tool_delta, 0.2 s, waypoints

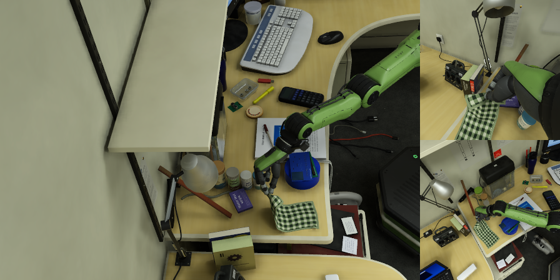R 26 1305 954, -3 87 -49, -99 -9 -10, 0, tips 15 40 125, 16 53 126, 6 44 68, -10 41 60. Camera 1452, -9 74 67, 99 12 0

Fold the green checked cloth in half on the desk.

R497495517501501500501t501507498i502491497m500500500r500500500
